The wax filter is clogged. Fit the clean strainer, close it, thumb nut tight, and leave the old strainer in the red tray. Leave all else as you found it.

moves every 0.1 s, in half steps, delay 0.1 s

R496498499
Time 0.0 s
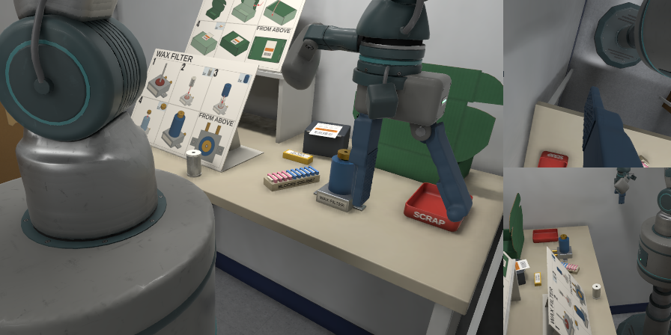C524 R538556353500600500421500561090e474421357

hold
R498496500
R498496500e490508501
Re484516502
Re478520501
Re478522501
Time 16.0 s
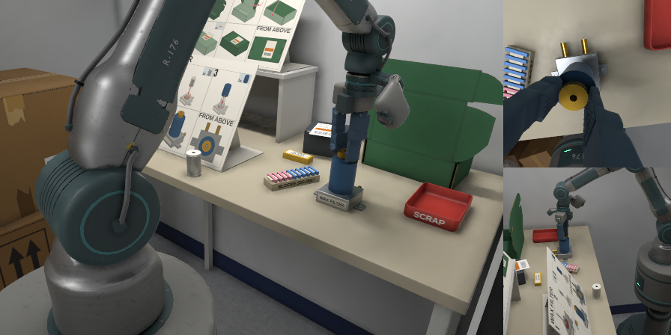C524 R558579445500600500543500410042e491473391

R483498492500596500500
R476498497500620500500
R475496503500624500500
R479498507500626500500
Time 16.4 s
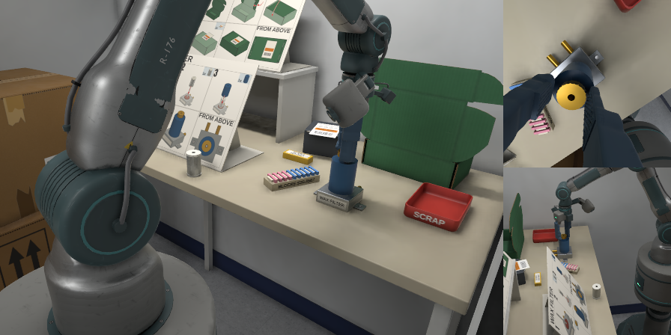C524 R554579445500600500468500405042e489472390

R480498512500626500500
R484498514500626500500
R488496517500624500500
R491498519500624500500
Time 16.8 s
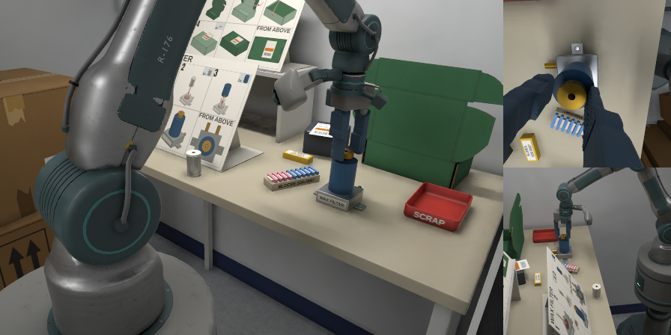C524 R551579448500600500406500466042e488472391

R495498520500624500500
R502498518500624500500
R508498517502624498500
R510498515502626498500
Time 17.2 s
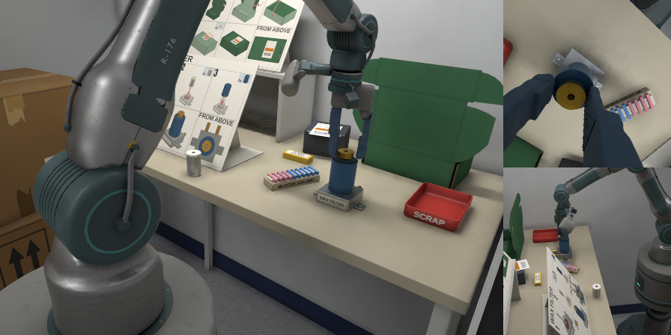C524 R552580452500600499415500552042e489473393

R512496514500626498500
R515498510500624498500
R519498507500624498500
R518498498500624498500
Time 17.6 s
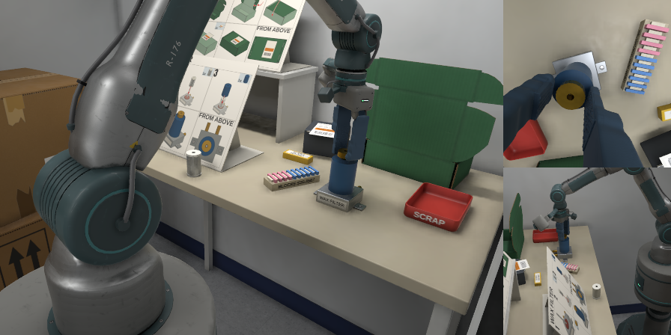C524 R555580454500600499488500599042e492475395

R519496494500624498500
R517498490500624498500
R516498488500624498500
R512498485500624498500
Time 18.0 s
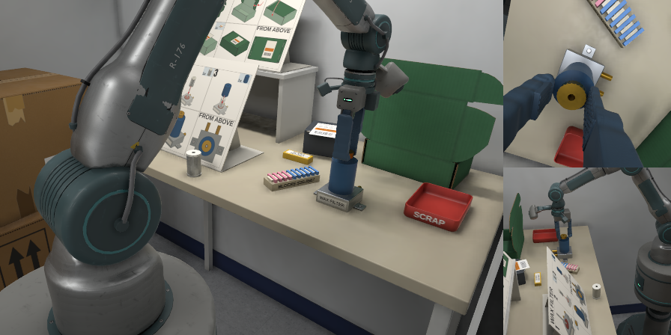C524 R559580453499600500570500572042e494476395

R508496483498626498500
R505496478498626498500
R499496478498624498500
R493498479498624498500
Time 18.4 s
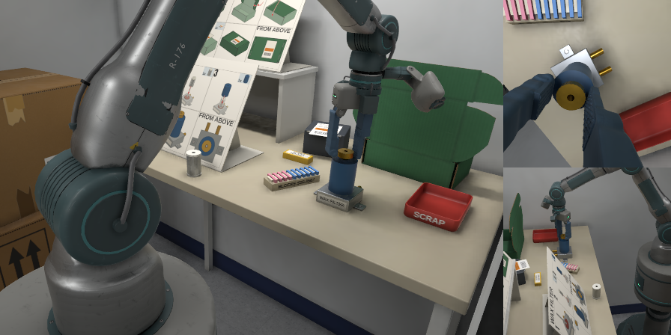C524 R561579449500600500599500490042e494475393

R490498481498616500487
R491498489500574500500
R492498499500520500500
R497496508500454500500
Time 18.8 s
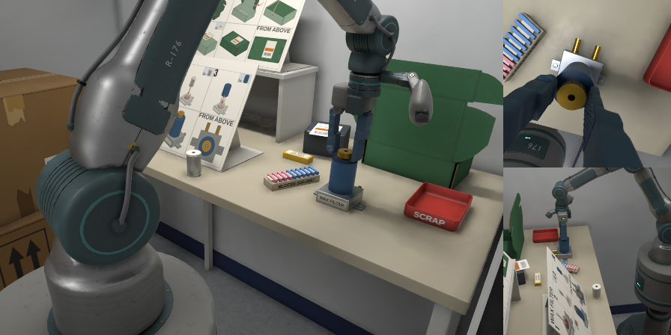C524 R559580447500600501579500439034e493474392

R502496512500404502500
R502496516500378502500
R498496518500374500494
R494496517502374500500
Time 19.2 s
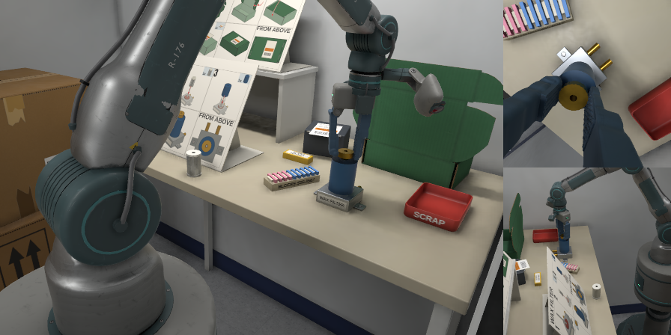C524 R560580449500600499600500501033e494475393

R490496517502376500500
R486496514502376502500
R484496512502376502500
R483496508502376502500
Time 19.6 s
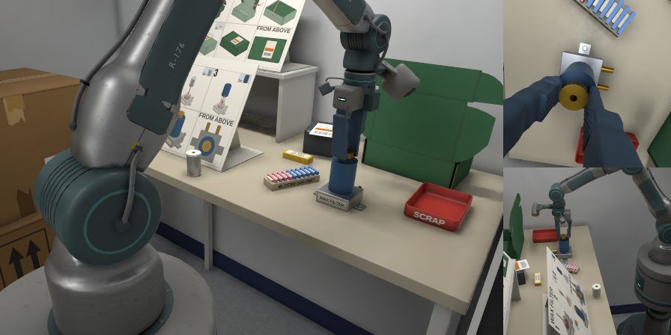C524 R558579452501600499561500579033e493475395

R481496504501376504500
R480496499501374504500
R480496497500374502500
R481496491500376502500
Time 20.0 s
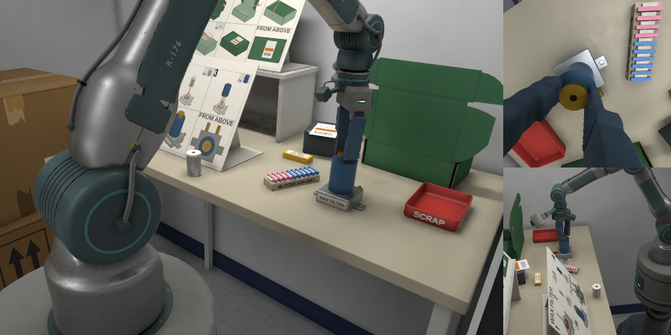C524 R554579453501600500465500594033e491474394

R483496490500376502500
R486496486500376502500
R490496485500376502500
R492496483498376502500
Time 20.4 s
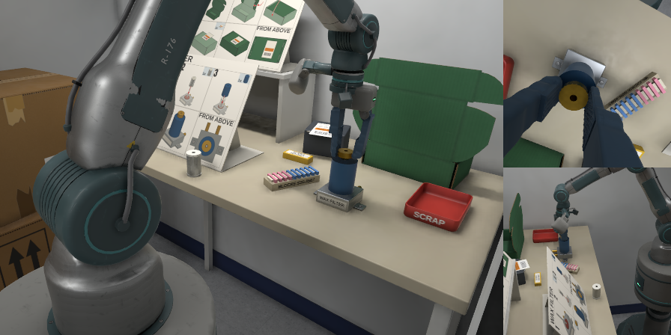C524 R552579451501600501405500532033e489472392

R496496481498374502500
R500496482498374502500
R504496482498376502500
R508496485498376500500
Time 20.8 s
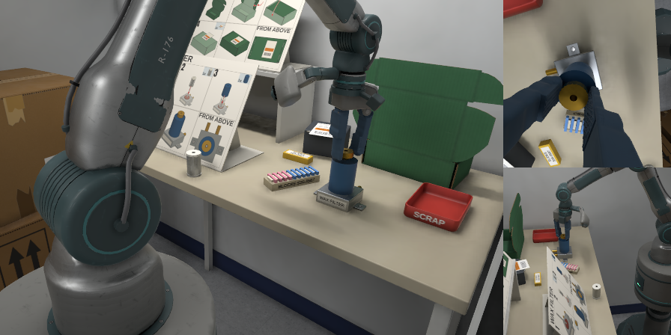C524 R552579447500600501416500446033e489472390

R512496487498376500500
R513496492498374500500
R515496494500374498500
R516496500500376498500
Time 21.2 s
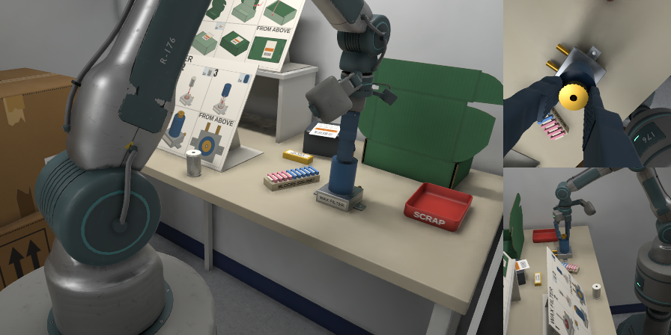C524 R555579445499600500490500400033e490472390

R516496502500384498500
R510496503500424498500
hold
hold
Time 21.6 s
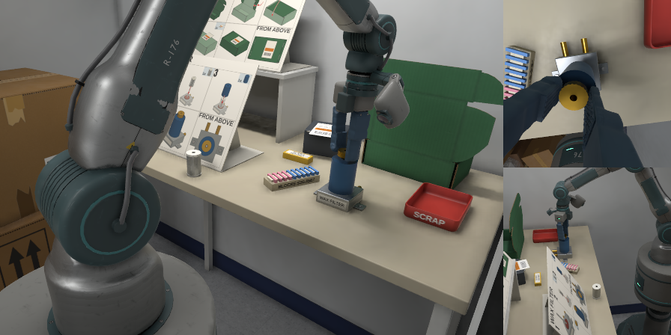C524 R557579445499600500545500411033e492473391

hold
R500498498500500498510
R499498496500510498509
R493498493500552498500
R483498492500596500500
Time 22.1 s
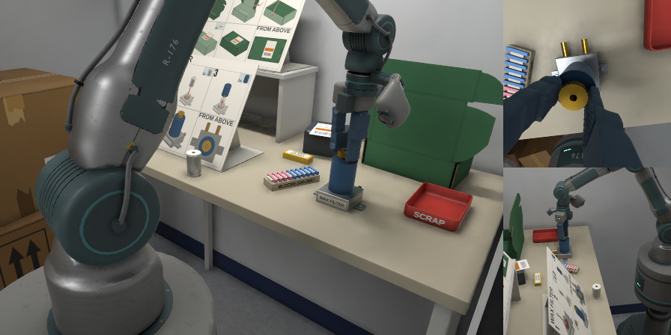C524 R558579445500600500540500408043e491473391

R478496497500620500500
R475496503500626500500
R477498507500626500500
R480498512500624500500
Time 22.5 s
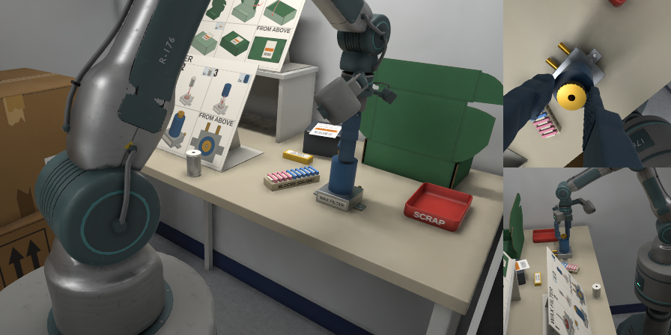C524 R554579445500600500457500409042e489471390

R484498514500624500500
R488498517500626500500
R491498519500626500500
R497496520500624500500
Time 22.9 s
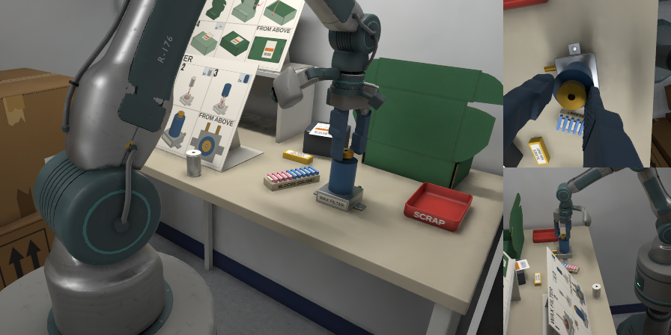C524 R551579448500600500403500477042e488472391

R502496518500624500500
R506498517500624498500
R510498515500624498500
R512498514502624498500
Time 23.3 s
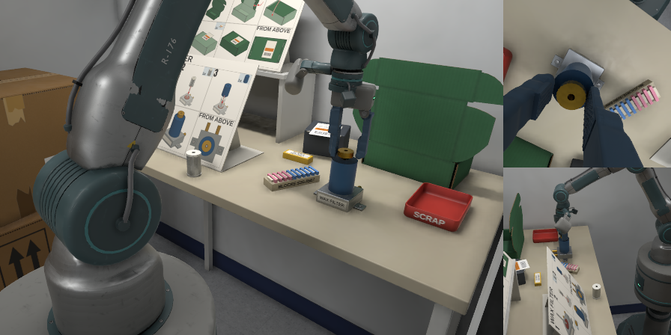C524 R552579452500600499415500552042e489473393

R517498508502626498500
R518496504500626498500
R518498500500624498500
R519498496500624498500
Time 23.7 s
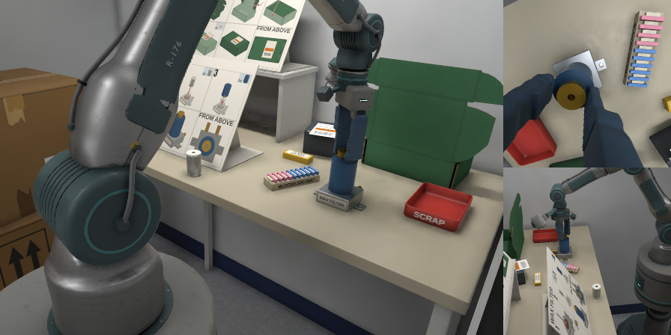C524 R555579454499600500499500600042e492475395

R517498490500624498500
R516496488500624498500
R512496485498624498500
R509498481498624498500
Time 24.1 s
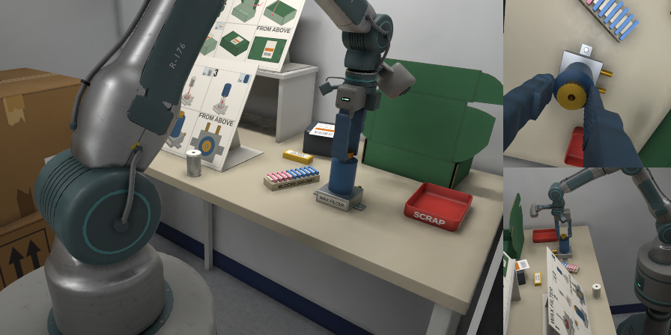C524 R559579452499600500577500563042e494476395

R505498478498624498500
R499496478500626498500
R493496479500626500500
R490498483498616500487
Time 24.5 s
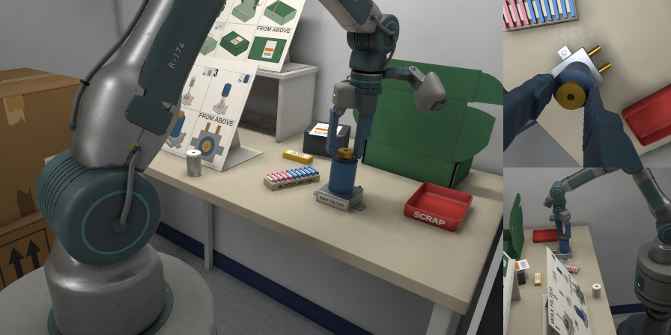C524 R560579448500600501598500479042e493474392

R491498491498574500500
R492498499498520500500
R497498508500454500500
R502496512500404500500
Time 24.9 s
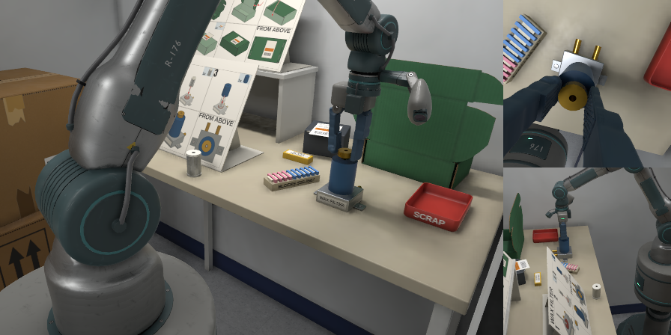C524 R559579447500600500580500440033e493474392

R502496516500378500500
R498496518500374500495
R494496517502374500500
R492496515502376502500
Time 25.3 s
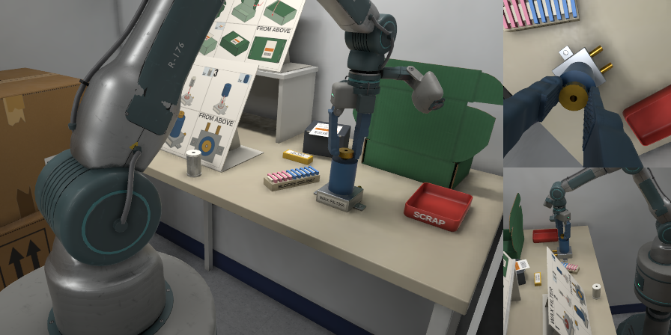C524 R560579450500600499597500524033e493475394

R488496513502376502500
R485496510502376502500
R483496508502374502500
R481496504502374502500
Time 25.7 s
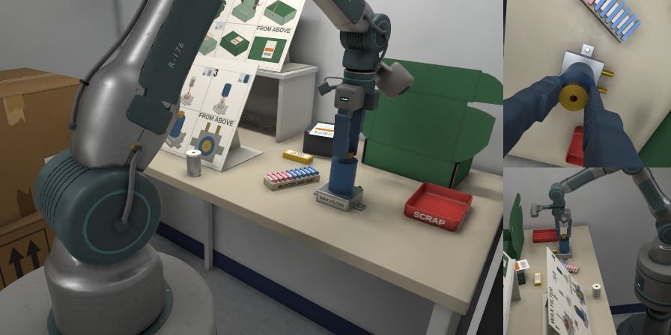C524 R558579453500600499552500585033e493475395

R482496500502376502500
R482496498500376502500
R483496494500376502500
R485496490500374502500
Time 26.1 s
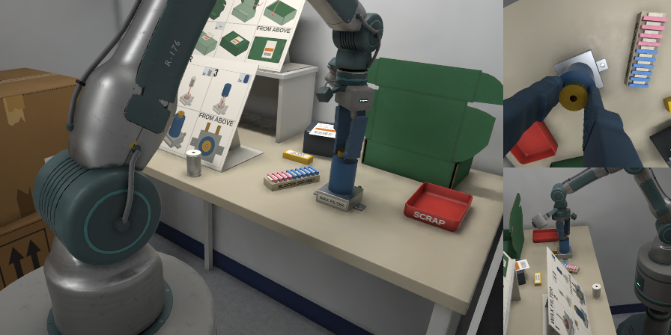C524 R554579453501600500455500589032e490474394

R488496486500374502500
R490496485500376502500
R494496483500376502500
R496498483500376502500
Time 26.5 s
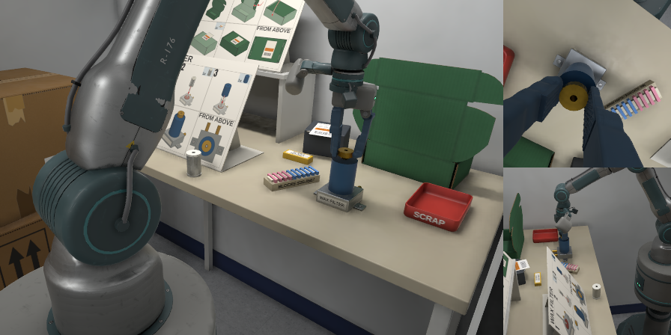C524 R552579450501600501402500521032e488472392

R500498482498374502500
R504498484498376500500
R508498487498376500500
R510498489498376500500
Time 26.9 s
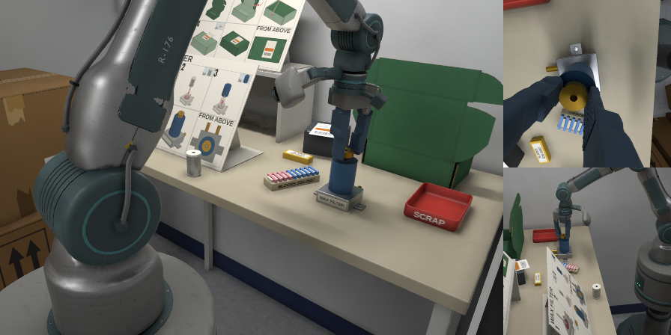C524 R553579447500600501422500437032e489472390

R513498492498374500500
R515498496500374500500
R514498500500376498500
R514498502500384498500
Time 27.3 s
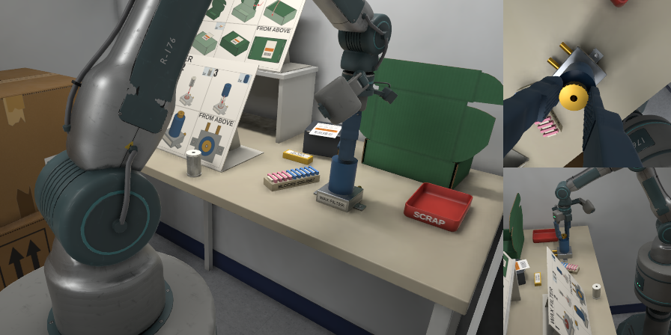C524 R555579445499600500490500400032e490472390

R508498503500426498500
R502498500500470498500
R498498500
hold
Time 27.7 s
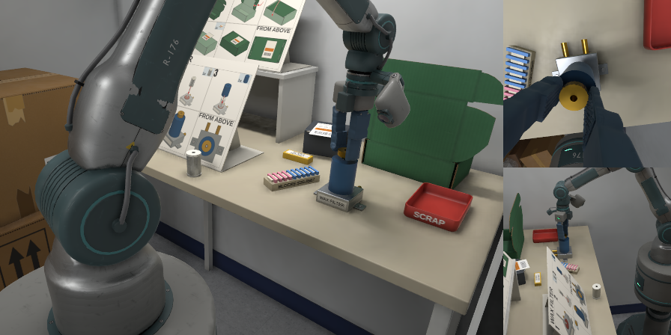C524 R558579446500600500545500410032e491473391

hold
hold
R496496499
R494496497
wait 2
R497496496500500500510
R495496493500508500500
R489496492500550500500
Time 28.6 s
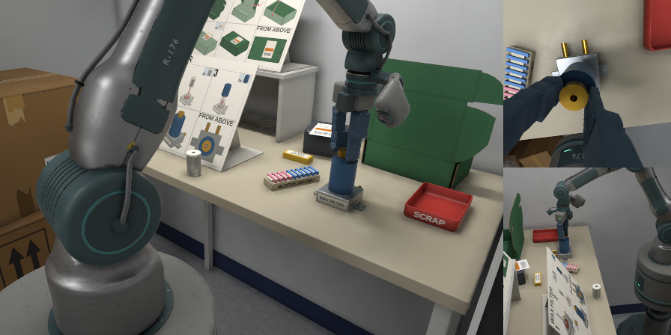C524 R558579446500600500544500410033e491473390

R483496494500596500500
R480496499500620500500
R477498503498624500500
R479498507498626500500
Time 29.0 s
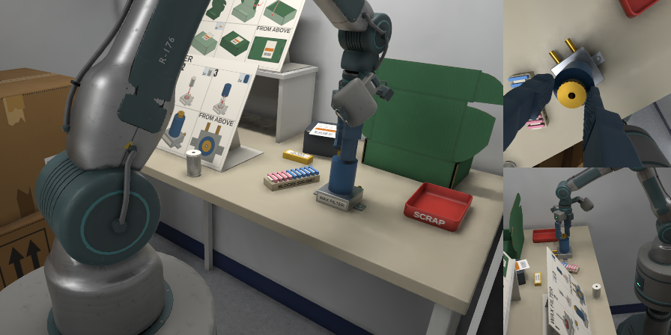C524 R555579445500600500490500401042e489472389

R481498510500626500500
R486496512502624500500
R488498517500624500500
R491498519500624500500
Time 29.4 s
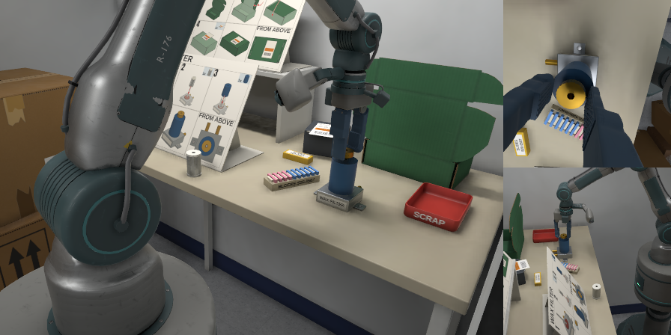C524 R551578447500600500410500455042e488471391

R495498520500624500500
R502496518502626498500
R506498517502626498500
R510498515500624498500
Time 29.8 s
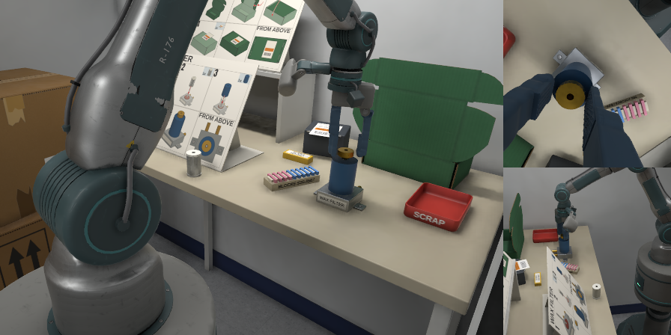C524 R551579451500600499405500532042e488472392

R514498514500624500500
R515498510500624498500
R518498504500624498500
R518496500500624498500
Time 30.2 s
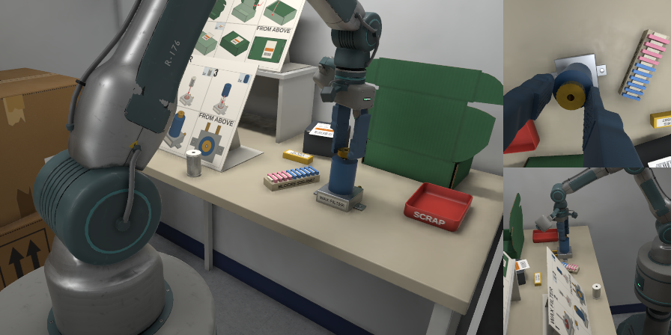C524 R554579454500600499476501597042e491475395

R519498496500626498500
R517498490500626498500
R516498486500624498500
R512496483498624498500
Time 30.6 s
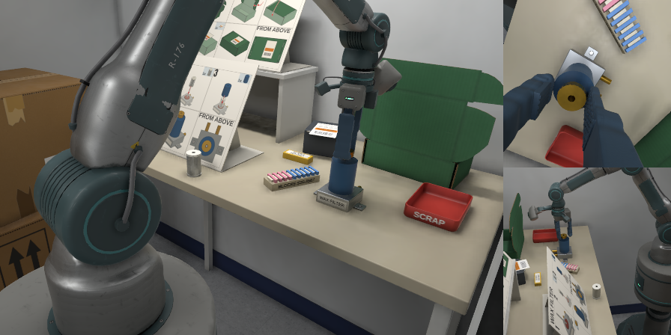C524 R558579453499600500562500579042e494475395

R506496483498624498500
R503496480498624498500
R499498478498624498500
R495498479498624498500
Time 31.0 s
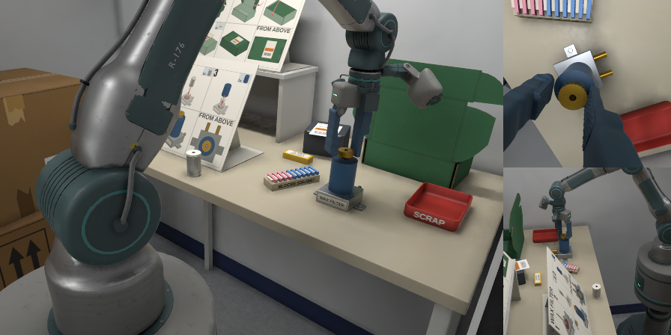C524 R560578449500600500600500501042e493475393

R492498483498616500487
R491496491500576500500
R492498499500522500500
R497498506500454500500
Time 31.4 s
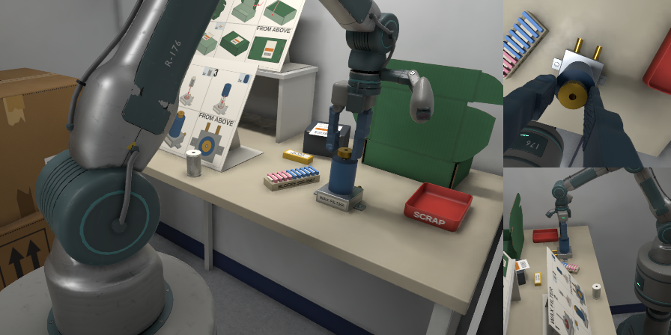C524 R559579447500600500579500439033e492474391

R500498512500402500500
R500496516500376500495
R496496518500372500500
R492496517500374500500
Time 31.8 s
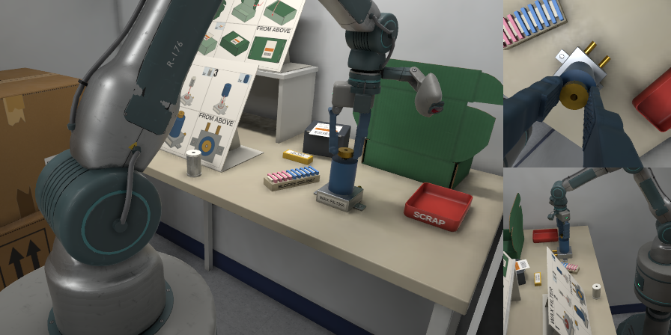C524 R560579449500600500599500490032e493474393

R488496517502374502500
R484496514502374502500
R482496512502374502500
R479498507502374502500
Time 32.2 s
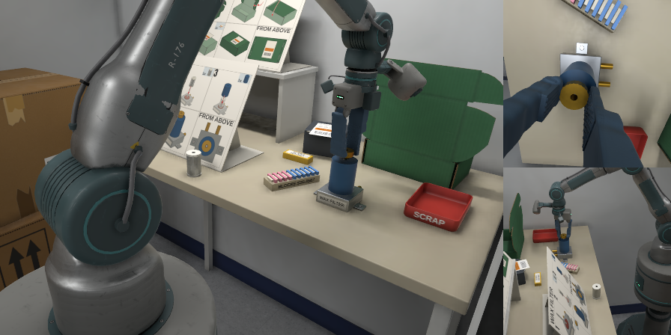C524 R559579452501600500570500571032e493475394

R477498503500374502500
R476498499499374504500
R476498495499374504500
R479498491499374504500
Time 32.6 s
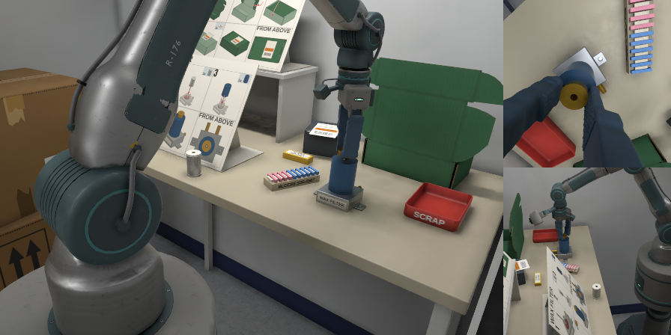C524 R555579453501600500477500597032e490474394

R480498487498374502500
R484498486498374502500
R486496482498374502500
R490496481498374502500
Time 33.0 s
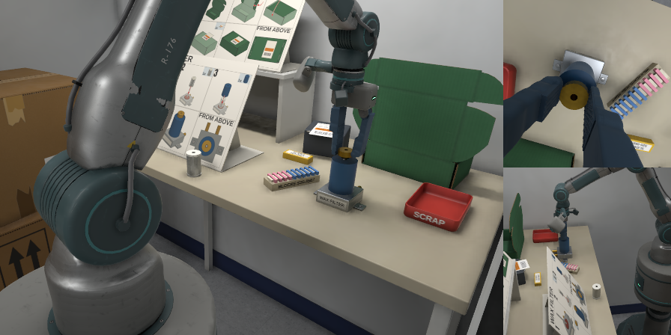C524 R552578451501600501409500542032e488472392

R494496481498376502500
R498496482498376502500
R502496482498374502500
R506496485498374500500
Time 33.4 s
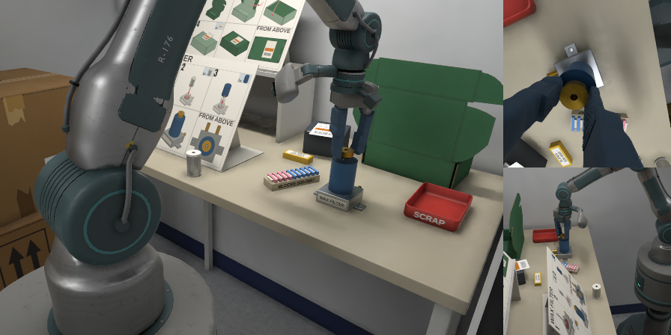C524 R552578448500600501410501456032e488471390

R510496487498376500500
R511496489498376498500
R513496494498374498500
R514496498498374498500
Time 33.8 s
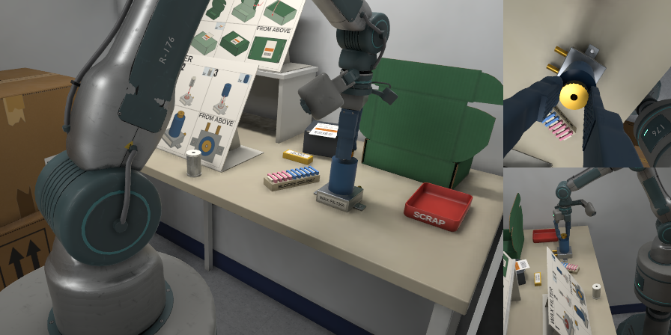C524 R555578445499600501479501402032e490472390

R512498502500384498500
R506498501500426498500
R500498500500470498500
hold
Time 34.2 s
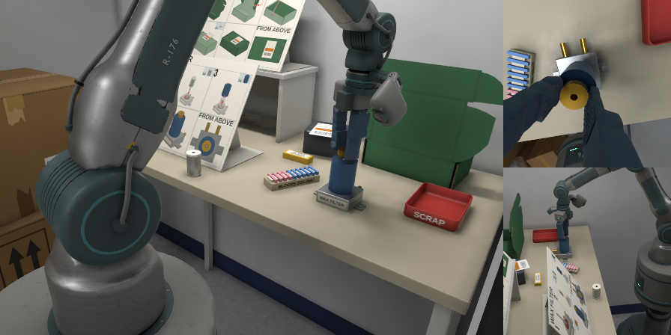C524 R557578445499600500542500409032e491473391

R496498499
R496498499500500500510
R498498498
R497498494500508500500
R491498493500550500500
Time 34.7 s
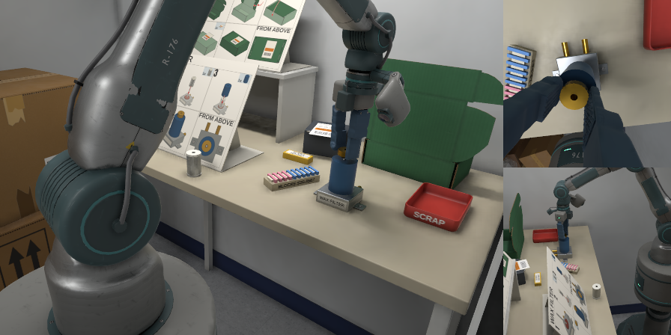C524 R557578445500600500544500410038e491473390

R483496494500596498500
R478496499500622498500
R477496503500626500500
R479498507500626502500
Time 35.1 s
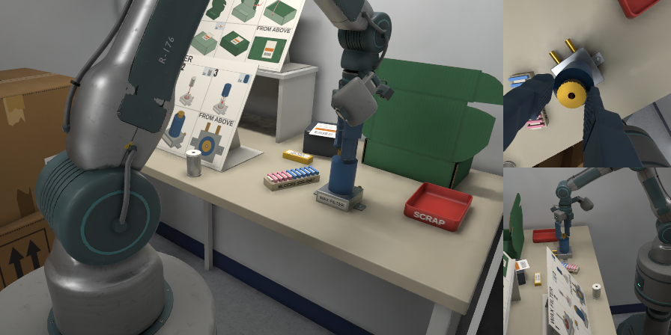C524 R554578445501600500479501402042e488471389

R483498510500624500500
R484498514500624500500
R488498517500624500500
R491498519500624500500
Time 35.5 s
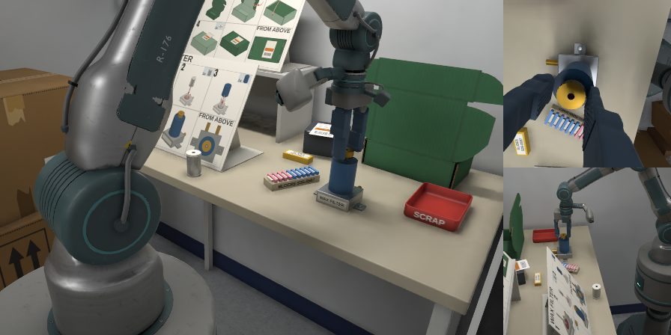C524 R551578447500600500410500456042e488471390

R497498520500626500500
R502496518502626500500
R506498517502624498500
R510498515500624498500
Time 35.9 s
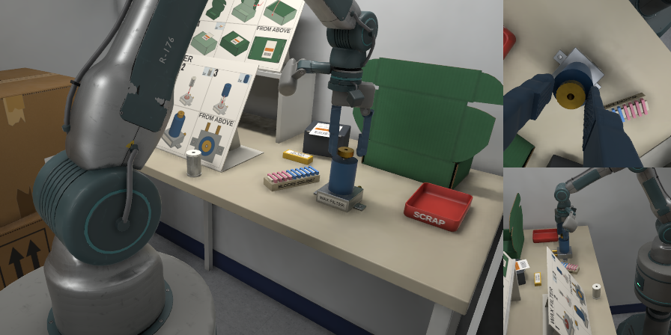C524 R551578451500600500410500543042e489473393

R512498514500624498500
R515498510500624498500
R518496504500624498500
R518496500500624498500
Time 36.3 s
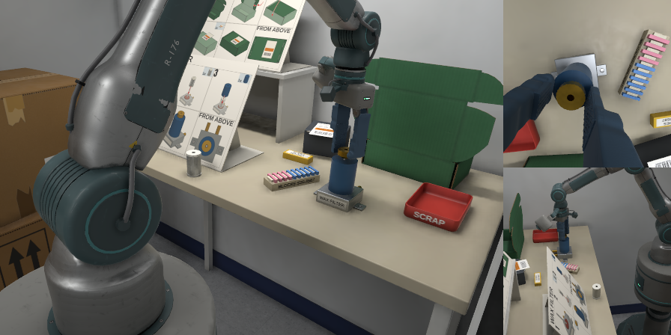C524 R554578454500600499476501597042e491475395

R519498496500626498500
R517498490500626498500
R516498486500624498500
R512496483500624498500
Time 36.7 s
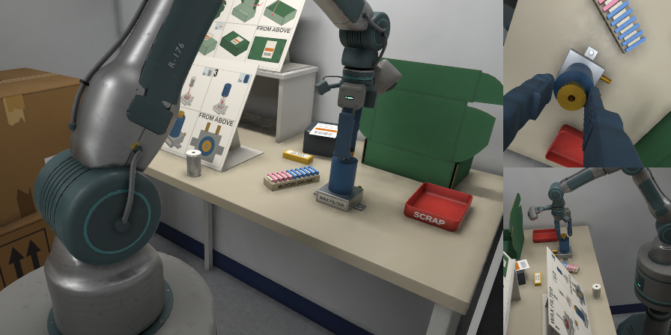C524 R558578453499600500562501579042e494475395

R506498483498624498500
R503498480498624498500
R499498478498624498500
R495496479498624498500
